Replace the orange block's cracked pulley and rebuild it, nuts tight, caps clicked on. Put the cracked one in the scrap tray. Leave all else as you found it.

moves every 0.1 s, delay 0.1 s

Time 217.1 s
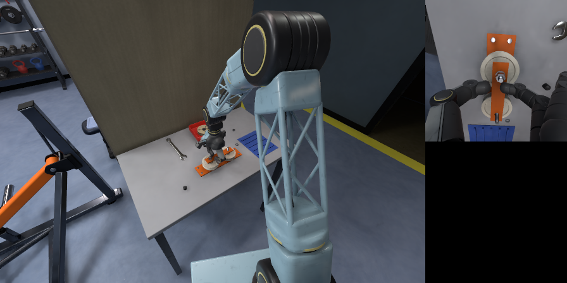C543 R501681412500600500444500583017t500477658i530625657m500518659r470624657e531528338

R484498489
R481499494
R481500502
R485500505t500504499
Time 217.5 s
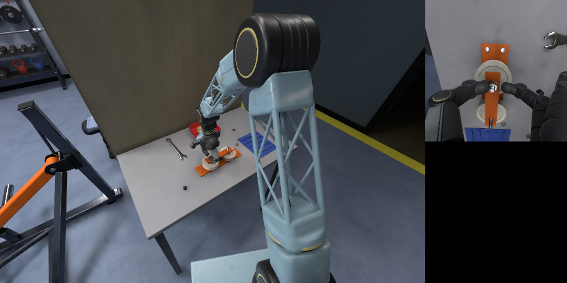C543 R495681411501600500444501583022t500474659i530625657m500520660r470624657e528529338

R501500492
R517500478t500505499
R521499483t500503499
R514499502t500501500
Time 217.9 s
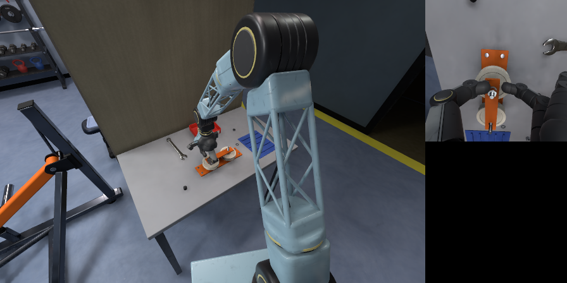C543 R494681407501600500444500583020t500478658i530625657m500520660r470624657e528527336

R513501512t500499500
R517501509m500497499
R519500500
R514501496m500495498
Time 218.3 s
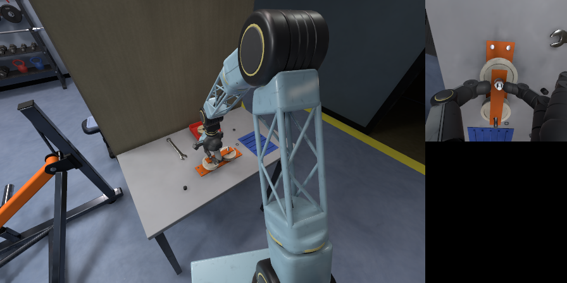C543 R500680409500600500443500582023t500478658i530625657m500524661r470624657e531527336

R501500508
R489500520m500494498
R482501514m500497499
R483501497m500501500
